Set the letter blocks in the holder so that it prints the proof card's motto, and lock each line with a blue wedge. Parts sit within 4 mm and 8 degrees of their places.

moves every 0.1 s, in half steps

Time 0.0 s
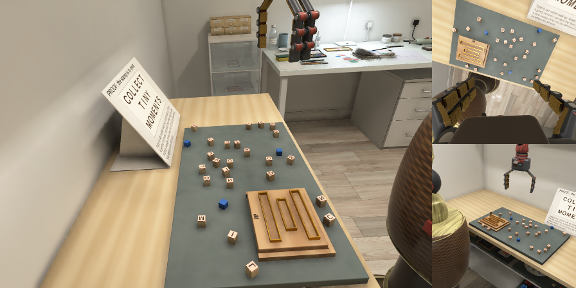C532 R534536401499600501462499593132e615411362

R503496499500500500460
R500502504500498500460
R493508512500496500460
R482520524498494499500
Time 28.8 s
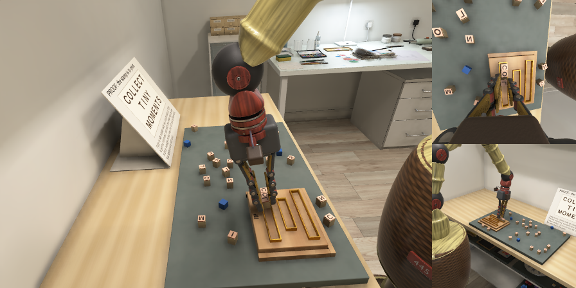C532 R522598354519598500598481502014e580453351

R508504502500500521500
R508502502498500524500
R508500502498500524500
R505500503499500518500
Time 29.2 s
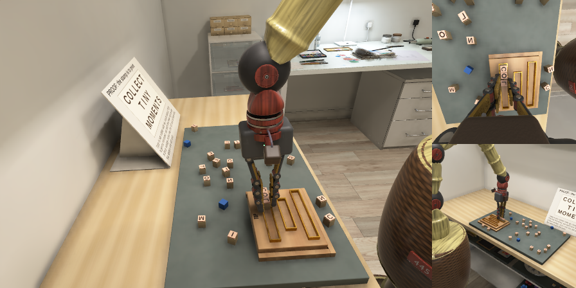C532 R523600355503600500600497503014e587449352

R504500505501500510500
R501500503501500503500
hold
hold
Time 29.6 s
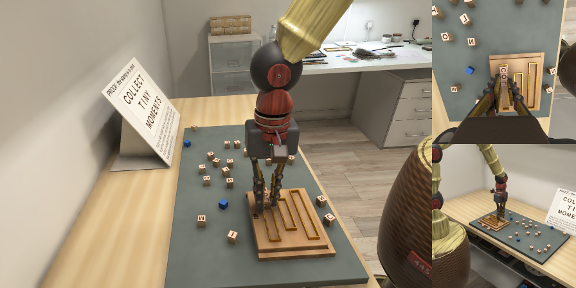C532 R523600355499600500600501502014e589449352

R502498501500500500510
R502498501500500500508
hold
hold
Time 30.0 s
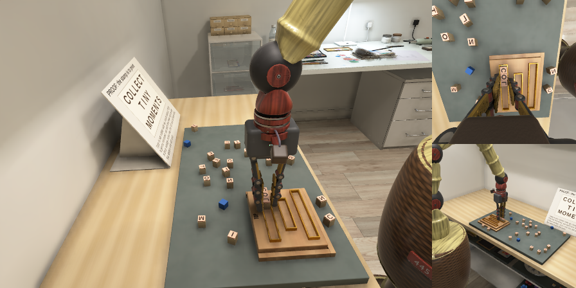C532 R523600355499600500600501503023e589449352

hold
hold
R503486499
R503466499
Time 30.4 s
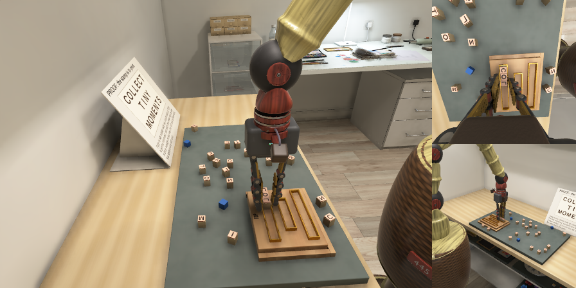C532 R523599355499600500600501502023e589448352

R501460503499494502509
R495472509499484502500
R491490520500468500500
R483496532501450498500
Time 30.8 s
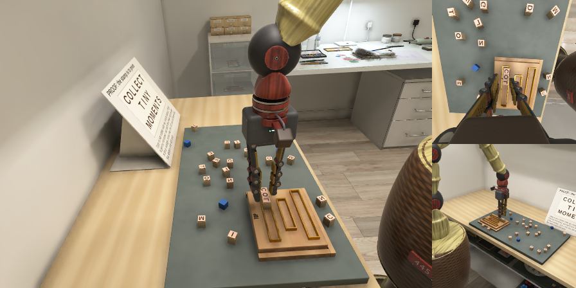C532 R522594358499600500598501519028e592446353

R476496544500432500500
R470494550500418500500
R469494556500410500500
R469496556502408501500
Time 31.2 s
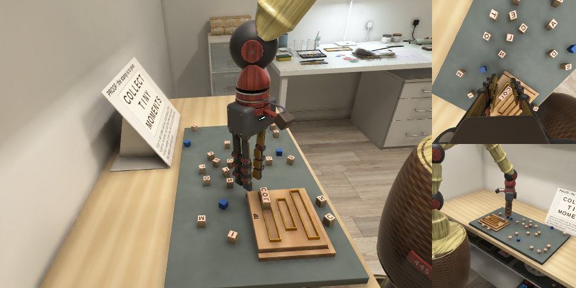C532 R515593369500600499571501571032e588448357

R469498556502406501500
R469500556502406501500
R469500556500406500500
R469498556499408502500
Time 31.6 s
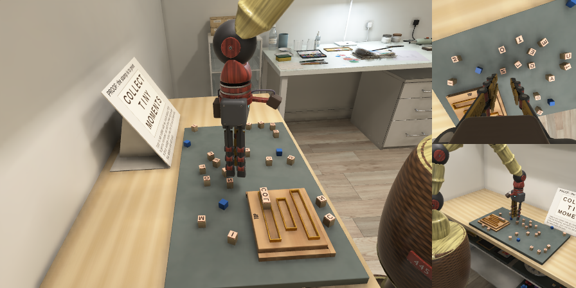C532 R508594381500600499511501599032e582452363

R469504552501414503500
R475518546502424501500
R481522535502438501500
R487514525502456501500
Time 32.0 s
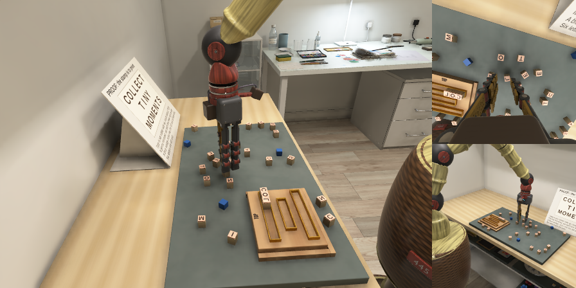C532 R503598390500600500461500592032e577457368

R494504515501474503500
hold
R503496499
hold
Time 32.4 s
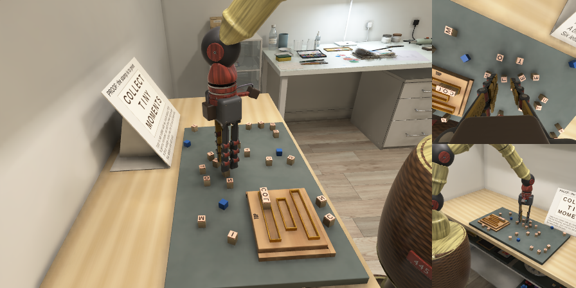C532 R502598391499600500455500589032e576458369

hold
R501504498
R501512498500502500500
R503522499
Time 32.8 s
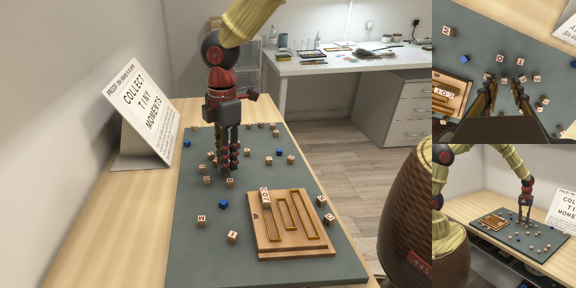C532 R502601391500600500455500589032e575459369

R502528501
R503522499
R503510499
R503500499
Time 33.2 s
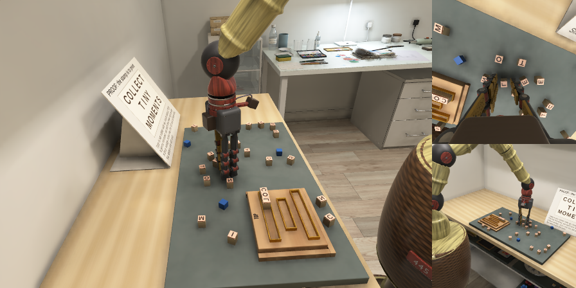C532 R502605391500600500455500589032e573461370

R503498499
R503498499502500501468
hold
R501496498
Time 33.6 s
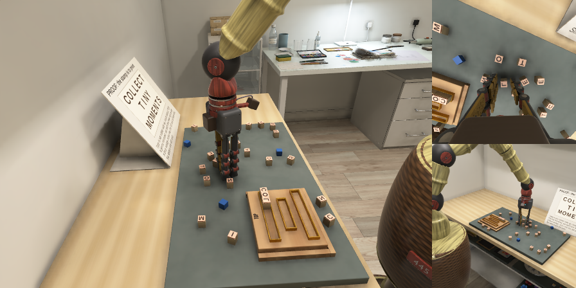C532 R502605391499600501455499589030e573461370

hold
hold
hold
hold
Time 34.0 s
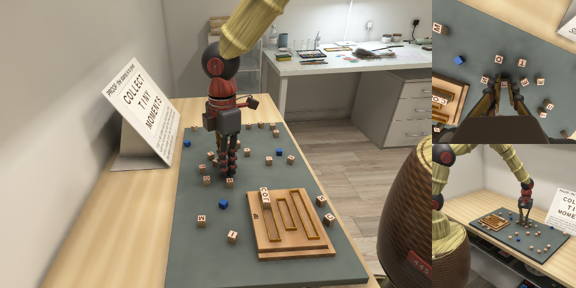C532 R502605391499600501455499589015e573461370

hold
hold
hold
R503496499
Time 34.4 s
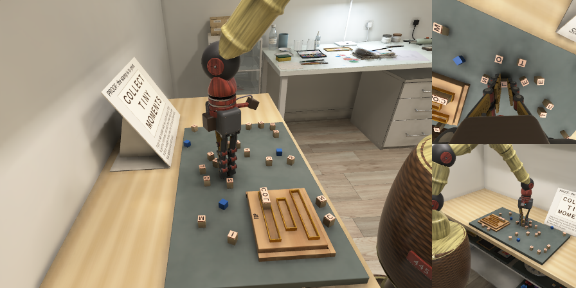C532 R502605391499600501455499589015e573461370

hold
hold
R503472499
R504450497
R509450487500492500500
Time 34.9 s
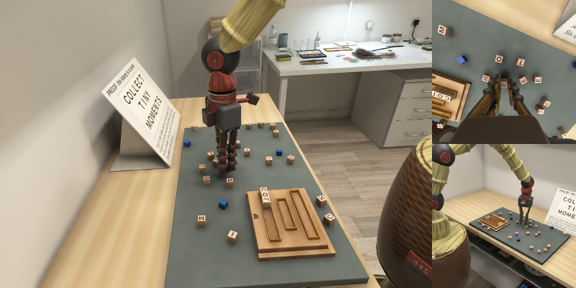C532 R502600391499600501455499589014e576458369

R518470471498480499500
R527470451500464500500
R536458433500450500500
R550466413505436503500
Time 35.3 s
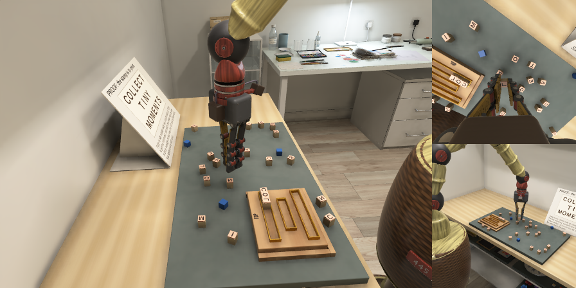C532 R507594382499600501435499576015e582452364

R555484400508428507500
R558496395506422510500
R556496398503424511500
R550498409502432513500
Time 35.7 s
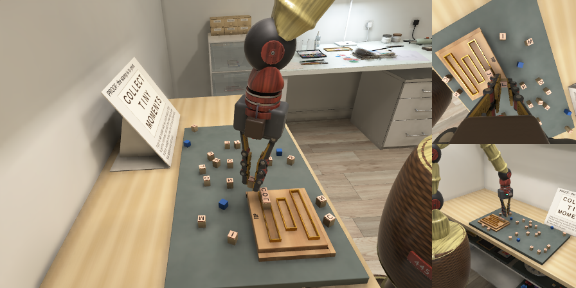C532 R518592361491599504406490532014e594445353

R542500423502442513500
R531500444500456513500
R521502461498470512500
R510500482498486508500
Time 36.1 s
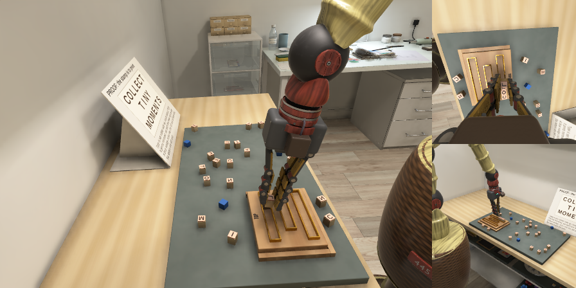C532 R525592348480598501402480499014e603442348

R503500495
hold
R502498501
R504498502500500500500
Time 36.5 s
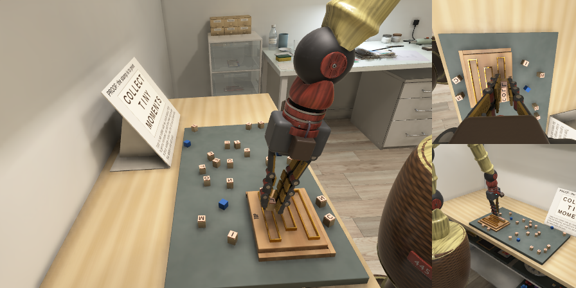C532 R525593347479598500402479498015e603442348

R504508509
R502520517
R501522514
R500514509
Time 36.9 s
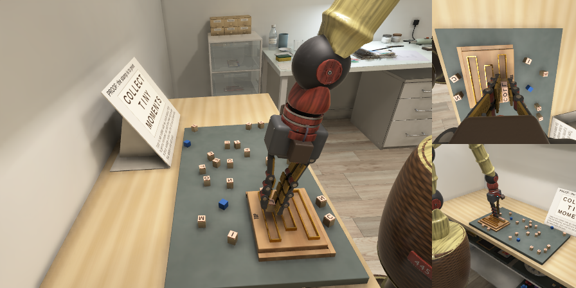C532 R525597349480598500402480497014e600444349

R500508504500500500500
R501506503
R501506503500500491500
R499504502500500479500
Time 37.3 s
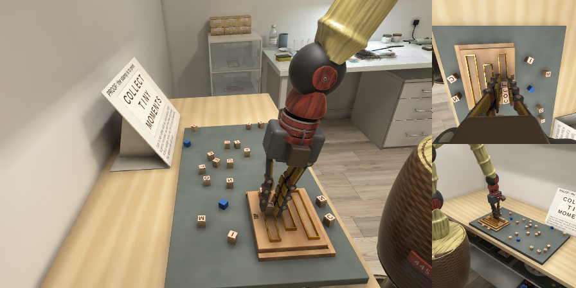C532 R525599350482598500402482497015e598445349

R495504502500500475500
R495502504501500478500
R497500505501500485500
R500500504500500491500
